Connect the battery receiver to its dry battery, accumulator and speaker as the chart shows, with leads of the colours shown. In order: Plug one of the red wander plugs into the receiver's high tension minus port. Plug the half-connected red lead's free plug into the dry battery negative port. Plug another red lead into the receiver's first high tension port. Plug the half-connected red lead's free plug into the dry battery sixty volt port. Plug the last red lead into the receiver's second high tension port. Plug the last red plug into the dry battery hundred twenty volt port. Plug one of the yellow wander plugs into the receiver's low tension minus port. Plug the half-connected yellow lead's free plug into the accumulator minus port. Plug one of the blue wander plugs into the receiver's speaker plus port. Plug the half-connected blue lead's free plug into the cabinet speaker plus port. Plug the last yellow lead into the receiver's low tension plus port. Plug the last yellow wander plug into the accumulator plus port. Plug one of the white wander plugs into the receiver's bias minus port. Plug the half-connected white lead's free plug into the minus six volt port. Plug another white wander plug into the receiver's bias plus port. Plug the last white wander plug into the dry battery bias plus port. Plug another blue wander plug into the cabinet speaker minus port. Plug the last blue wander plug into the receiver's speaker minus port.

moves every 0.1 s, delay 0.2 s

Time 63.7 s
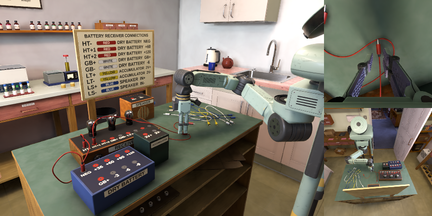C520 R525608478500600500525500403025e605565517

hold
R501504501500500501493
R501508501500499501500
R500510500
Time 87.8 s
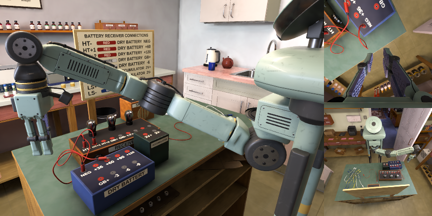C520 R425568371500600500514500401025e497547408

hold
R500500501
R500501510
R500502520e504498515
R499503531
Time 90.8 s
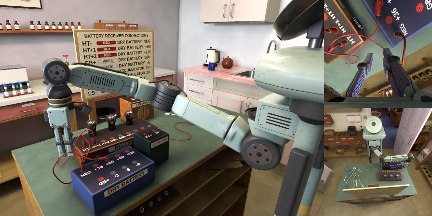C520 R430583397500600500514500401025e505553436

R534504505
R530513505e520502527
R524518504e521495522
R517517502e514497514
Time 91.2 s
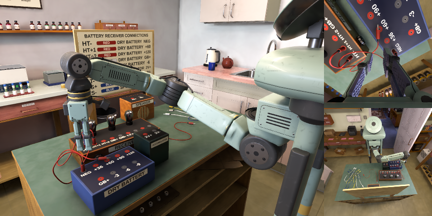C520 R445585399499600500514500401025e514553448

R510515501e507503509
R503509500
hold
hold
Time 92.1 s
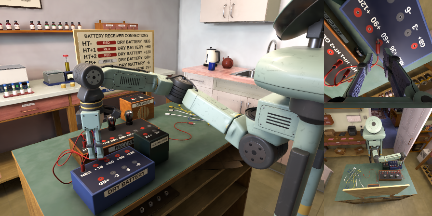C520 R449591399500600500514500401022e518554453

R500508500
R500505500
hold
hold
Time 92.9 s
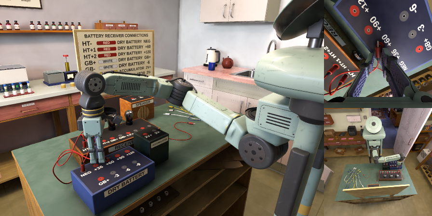C520 R449595400500600500513500401014e518556454

hold
hold
hold
hold
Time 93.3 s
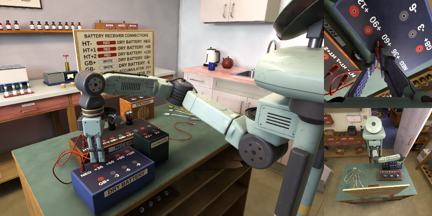C520 R449595400500600500513500401010e518556454

R500495500500500501500
R500490500501501503500
R500488500501503507500
R500488501501506512500
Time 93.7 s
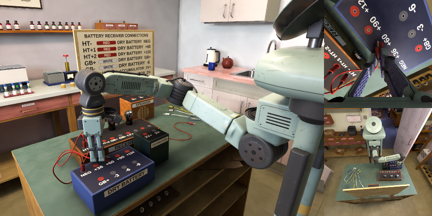C520 R449593400498600500513501401010e519555454

R500489502501509519500e524490516
R501490502501511523500e529490519
R502492502501511525500
R502495502502512526500
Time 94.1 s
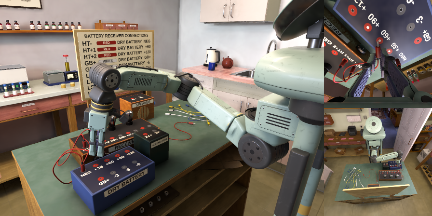C520 R449589400472596504499504400010e528551460

R503498501502512524500e516508514
R503499501501511522506e508515511
R503501501501509519500
R503502500501507515500
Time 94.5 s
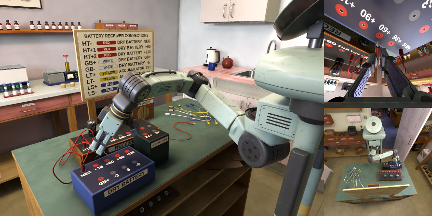C520 R450587401441579514480503402010e536553467

R502503499501505510500
R501502500500503506500
hold
hold
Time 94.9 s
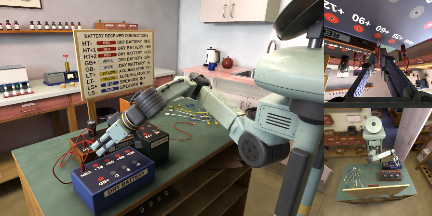C520 R451588401429568520472500404011e537554468

hold
R500503499502500505500
R501504499504499510500
R503503499504499511500
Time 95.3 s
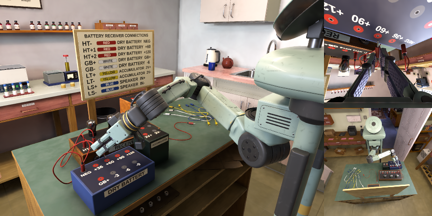C520 R451588401427565521472500404011e537554468

R504503499503500510500
R503504499502500507500
R502504500e502498500
R502503500
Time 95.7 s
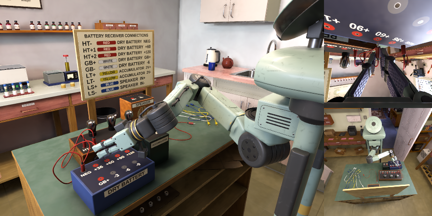C520 R453590400418553523473500404011e538555469

R503504500
R502505500
R501506500
hold
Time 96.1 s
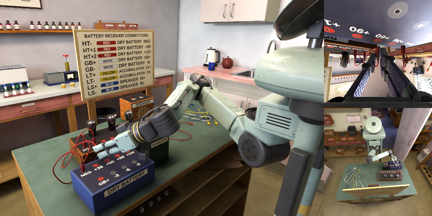C520 R453590400417552523473500404011e539555469

hold
hold
R503501499
R505501499500500498500
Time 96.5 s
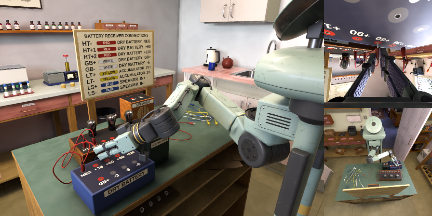C520 R453591400418552523473500404011e539555469

R506500498499500494500
R506501499497500489500
R505501499496500486500
R505502499496500483500
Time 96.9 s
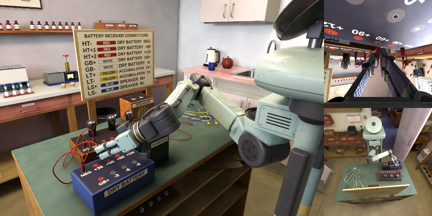C520 R455590400423560522473500404011e539554469

R504502499495500482500
R503502500495500482500
R502502500495500482500e492496494
R501502500496500483490
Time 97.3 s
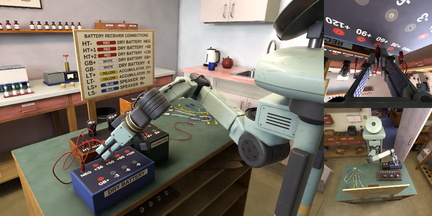C520 R456590399439577517473500404011e537554467

R499505500497500488500
R497509501
R498508501
R499507501500500499500
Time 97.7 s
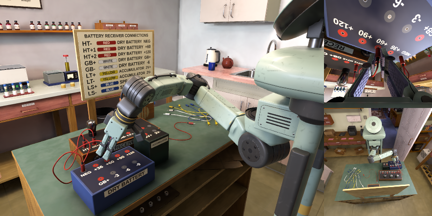C520 R456591400452587514473500404010e534554466

hold
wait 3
R498510501498500494500
R497513501497500489500
R497514501498500491500
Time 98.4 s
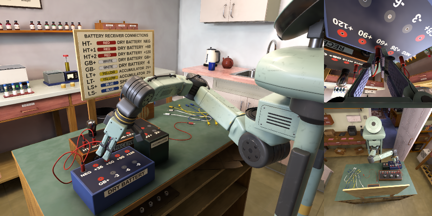C520 R455592400454588513473500404010e533554465

R498513500
R499511500
hold
hold
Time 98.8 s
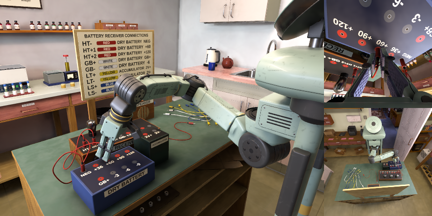C520 R455593400460591512472500404010e531555464

R499508500500499500500
R500505500501499502505
R500502500500500502500
R499499500500500501500
hold
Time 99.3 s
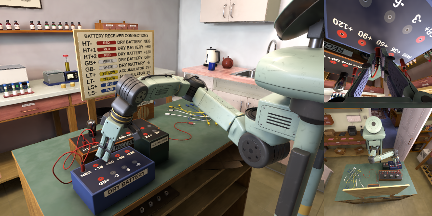C520 R455593400458590512473501404010e532555465

hold
hold
hold
R499499500500500501510
R499499500500500501508
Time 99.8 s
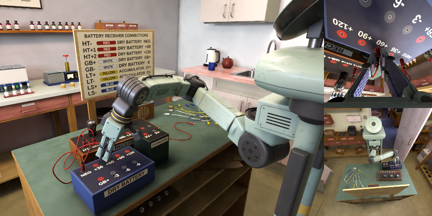C520 R455593400458590512473501404011e532555465

R500499500
hold
hold
hold
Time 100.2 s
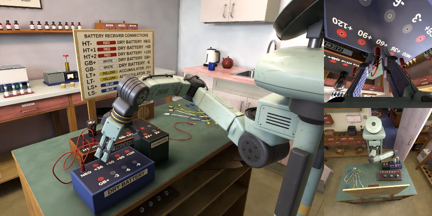C520 R455592400457589512473501404019e532555465

R507492498500500500506
R516482496e508487500
R525471493
R530464493501498499500
R529460498504490496500
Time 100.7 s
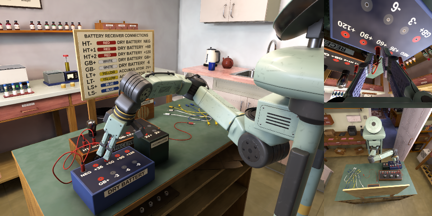C520 R460587399457589512473500404025e535550465

R524460509507481493500
R517476530509473492500
R513494550511468491500e533514522
R510507559511467491500e541514523
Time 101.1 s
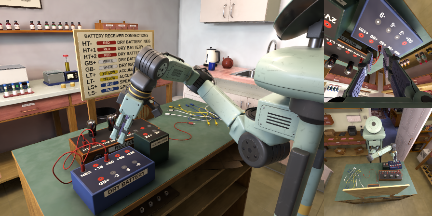C520 R471570400460591511494509401025e541548467

R510513560510467491500e545511520
R510516560510466491500e543510516
R510516560509466492500e539512513
R510517560508465493500e534513510
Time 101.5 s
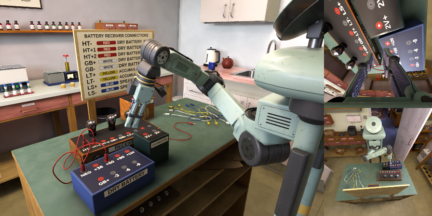C520 R476574429469595506550522416025e560553476

R510516560508465493500e530510507
R510516560507464493500e529504504
R510516560506464494500e522505503
R510516559506465495500e515506502
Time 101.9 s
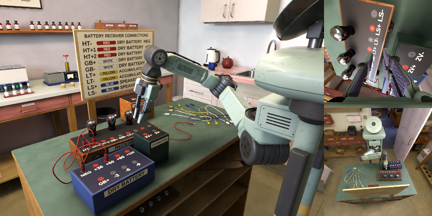C520 R480581452476597503584522450025e574558480

R509517558505465495500e511503501
R509517557504465495500e505504501
R509519555504465496500e502499500
R506526539503470497500e501504501
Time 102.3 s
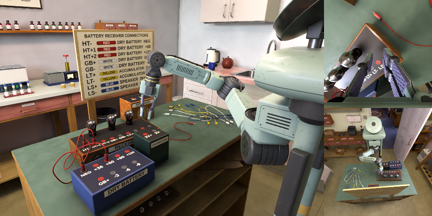C520 R484588478484599498599516501025e579560481

R503531520502478498500e499513503
R500530508502487498500e499515503
R499525502502494499500e502511502
R499513500501498500500e503506501
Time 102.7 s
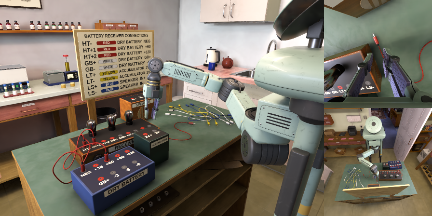C520 R487600493490599495591511539025e579565482

Re500504501
hold
R500500499
R500500499500499500490
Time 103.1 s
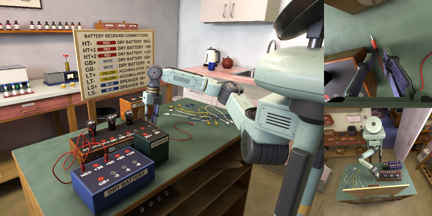C520 R487605493490599496590511542025e579567482

R498503501500493500500
R496506502500487500500
R495507502500485500500
R495506502500485500500e494502500
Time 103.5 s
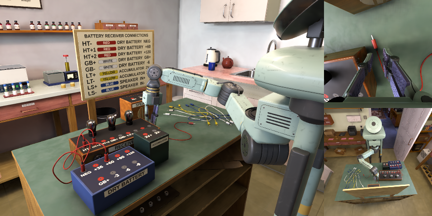C520 R486606493491599495587511549018e578568482

R495506502500484500500
R496507502500485500500
R497511501500491500500
R499513501
